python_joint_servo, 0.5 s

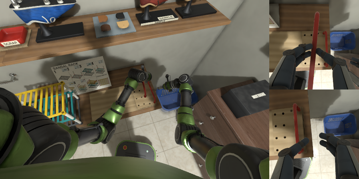R joints 4 15 76 46 -92 54, 612 -150 157, 39 17 -91, 40 -92 0, 28, tips 0 -23 146, 12 22 146, -12 22 147. L joints -21 11 97 19 -65 119, 603 26 241, 40 13 -91, 31 -95 0, 8, tips 0 12 144, 12 -12 146, -12 -13 146. Torso joints 816. Base. Camera 94 17 985, 49 7 -87, 15 -99 0
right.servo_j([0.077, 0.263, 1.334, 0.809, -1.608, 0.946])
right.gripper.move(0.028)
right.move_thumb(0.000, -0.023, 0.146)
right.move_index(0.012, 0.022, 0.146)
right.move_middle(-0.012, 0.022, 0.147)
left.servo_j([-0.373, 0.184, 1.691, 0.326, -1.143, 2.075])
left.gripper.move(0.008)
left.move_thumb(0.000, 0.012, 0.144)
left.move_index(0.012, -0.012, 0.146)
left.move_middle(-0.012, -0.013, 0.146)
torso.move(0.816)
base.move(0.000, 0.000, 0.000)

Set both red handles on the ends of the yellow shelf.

right.servo_j([-0.075, 0.284, 1.275, 0.806, -1.476, 1.017])
right.move_index(0.012, 0.022, 0.147)
left.servo_j([-0.252, 0.243, 1.973, 0.449, -1.536, 2.004])
left.gripper.move(0.000)
left.move_thumb(0.000, 0.000, 0.139)
left.move_index(0.012, -0.002, 0.142)
left.move_middle(-0.012, -0.003, 0.142)
